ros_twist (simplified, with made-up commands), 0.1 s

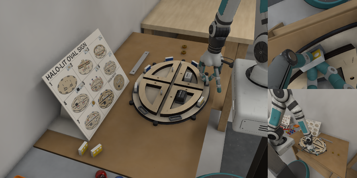R 245 -274 44, 5 1 -100, 98 19 5, 11, tips 0 -12 146, 112 -36 129, 8 11 147, -9 11 147, -112 -36 129. Base. Camera 292 849 786, 22 -77 -60, -96 -27 -1

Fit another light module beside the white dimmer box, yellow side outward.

twist: {linear: {x: -0.002, y: 0.001, z: -0.007}, angular: {x: 0.00, y: 0.00, z: 0.00}}
gripper: {position: 0.000}
thumb: {thumb_x: 0.000, thumb_y: 0.000, thumb_z: 0.000}
index: {index_x: 0.000, index_y: 0.000, index_z: 0.000}
middle: {middle_x: 0.000, middle_y: 0.000, middle_z: 0.000}
ring: {ring_x: 0.000, ring_y: 0.000, ring_z: 0.000}
little: {little_x: 0.000, little_y: 0.000, little_z: 0.000}
cmd_vel: {linear: {x: 0.000, y: 0.000}, angular: {z: 0.00}}
